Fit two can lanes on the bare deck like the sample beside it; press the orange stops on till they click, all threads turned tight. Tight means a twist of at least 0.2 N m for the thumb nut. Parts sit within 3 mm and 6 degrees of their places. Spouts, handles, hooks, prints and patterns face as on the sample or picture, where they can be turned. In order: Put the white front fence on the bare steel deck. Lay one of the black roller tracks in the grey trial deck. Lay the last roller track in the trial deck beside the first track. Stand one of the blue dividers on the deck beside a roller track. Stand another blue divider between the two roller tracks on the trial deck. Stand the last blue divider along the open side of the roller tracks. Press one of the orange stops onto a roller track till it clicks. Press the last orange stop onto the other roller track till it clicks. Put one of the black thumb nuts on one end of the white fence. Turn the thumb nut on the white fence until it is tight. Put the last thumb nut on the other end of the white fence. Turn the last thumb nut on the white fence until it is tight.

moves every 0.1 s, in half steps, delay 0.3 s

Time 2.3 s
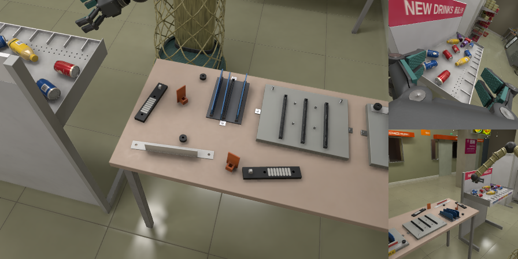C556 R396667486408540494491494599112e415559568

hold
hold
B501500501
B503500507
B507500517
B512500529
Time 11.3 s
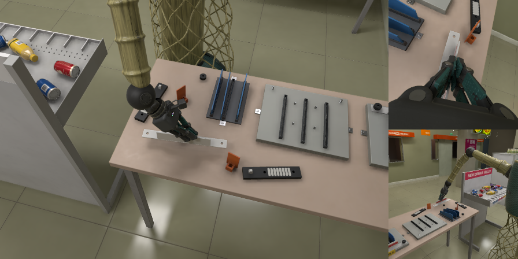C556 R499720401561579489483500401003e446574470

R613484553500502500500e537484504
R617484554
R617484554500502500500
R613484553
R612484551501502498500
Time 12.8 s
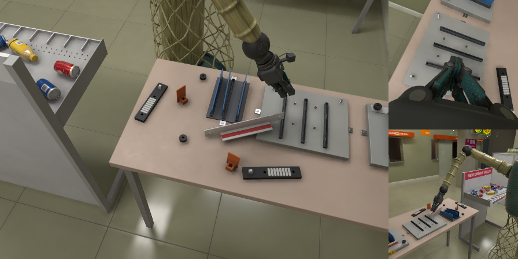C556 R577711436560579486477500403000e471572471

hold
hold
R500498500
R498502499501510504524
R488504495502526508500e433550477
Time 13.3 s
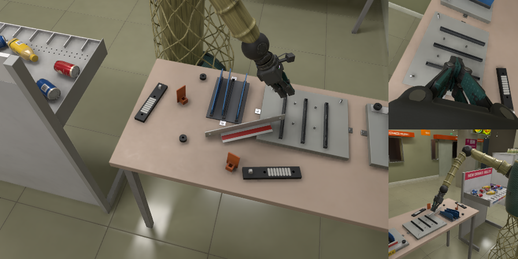C556 R577711436560579486478500403000e470573470

R481504491503538510500
R475502484505546511500
R473506485508556514500
R475506484509564516500e512514497
R473506485511566516500e520508498
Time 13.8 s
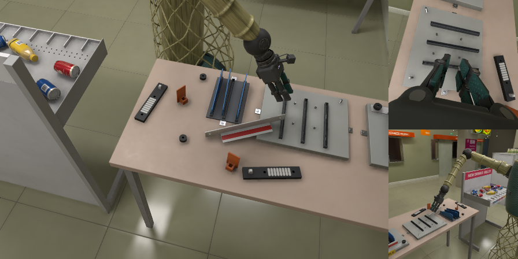C556 R572712433549583474453500412024e458582466

R468508484512566513500e529500500
R466508483513566511500e534498501
R468508484517566510500e532500501
R471508487519564507500e525508499
R471506487518566505500e518514497
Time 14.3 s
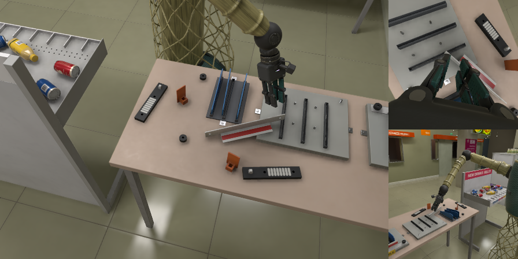C556 R563714428515592464408499461024e463584466

R471506485518566503500e512516497
R470508483519566501500e503520495
R471508485518566499500e494526493
R471506485518566497500
R471506485517564493500
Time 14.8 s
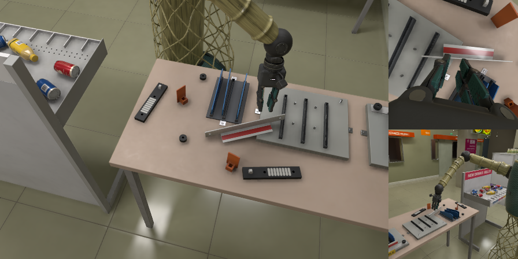C556 R555716425495597477401498515024e466588465

R471506485516564491500
R471506487516564489500e465524493
R473506485513564488500e457522496
R473508485513564486500e455522496
R473508485510564485500e450514500
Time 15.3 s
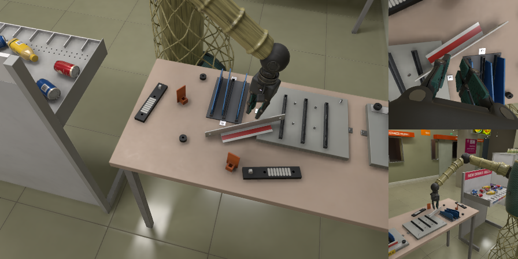C556 R547718420495600499433497574024e460594464

R473506485508564483500e446510501
R478504488504552486500e452510501
R488502495502526493500e475506501
Re496498501
hold
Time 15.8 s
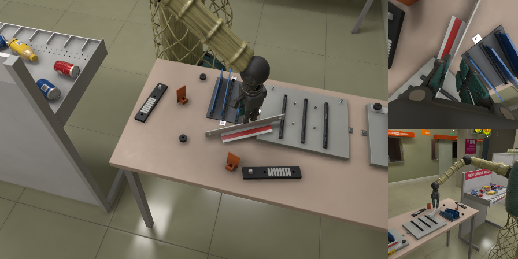C556 R540720416509599506478496598024e447598463

hold
R501516502500500500492
R502534499500498500500
R504546501
R505544503
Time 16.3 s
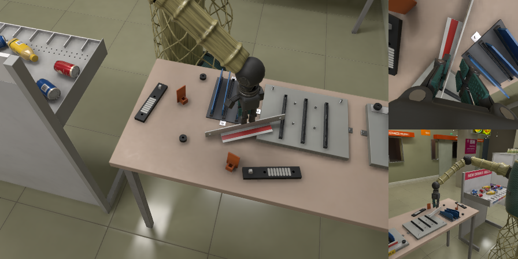C556 R540721416511599506481496598022e447598463

R503534503
R503522503
R501512504
hold
hold
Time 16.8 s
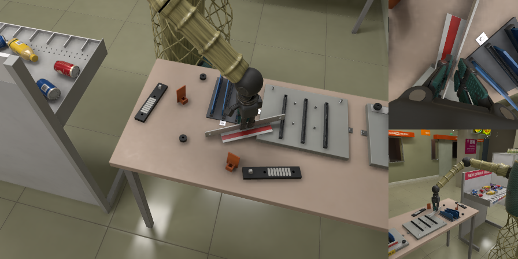C556 R540732416510599506480496598016e451604462

R500498500500500500484
hold
hold
hold
hold
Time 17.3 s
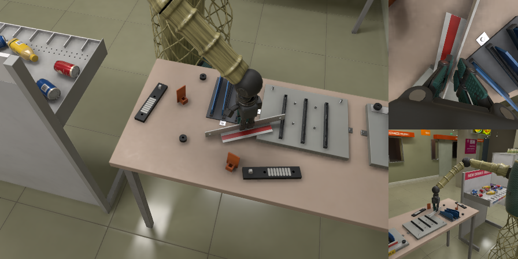C556 R540732416510599506480496598003e451604462

hold
R507476502498500501500e494490502
R515454500494502500500e499474502
R534454496477510500500e523444508
R555470495460520499500e562426512
R565482494454522499500e596420516
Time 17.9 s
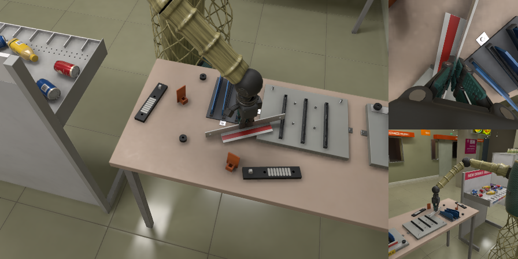C556 R542728416510599504481498598003e450601463

R563492495456520500500e614430522
R559498494457518502500e612458520
R557500494455518504500e612482520
R560502493454520505500e617498523
R569502493450522506500e629516528
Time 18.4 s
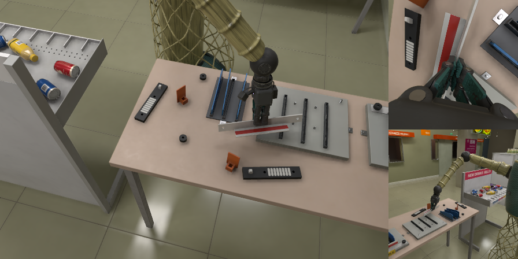C556 R556724414509594468497532595003e474584467

R577502493446524509500e643536534
R579506494443524512500e656558543
R579510494442524514500e659576555
R565518496451520512500e631584552
R542524501469514507500e585574536
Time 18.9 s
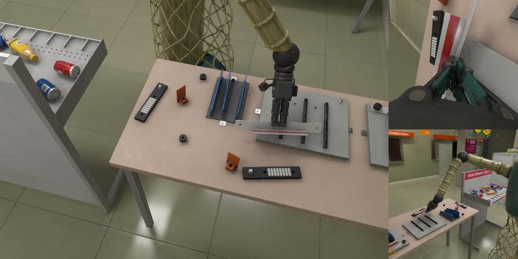C556 R576724412491568427511574567003e509591475

R518522503483508505500
R502510501492502502500
R501502502
hold
hold
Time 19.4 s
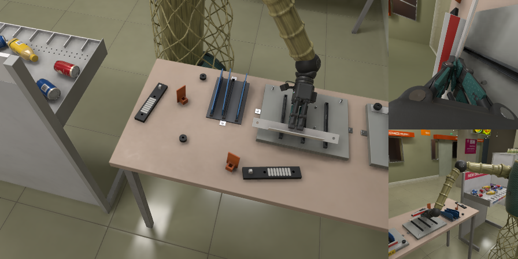C556 R585729411477546414512589544003e530606483

hold
hold
R498500499
hold
hold
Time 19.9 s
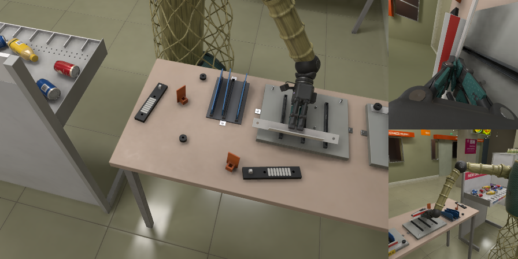C556 R586729411478546414512589544003e530606483

R500500500
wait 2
R501502504
R502504506
R502506506500502500500
R501508504
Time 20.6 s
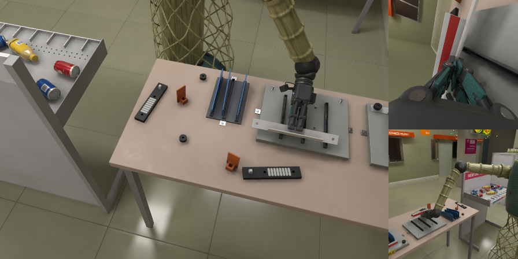C556 R585729411478546414512589544003e530606483

R501508502
R500506500
R500506500
R500506500
R501504502
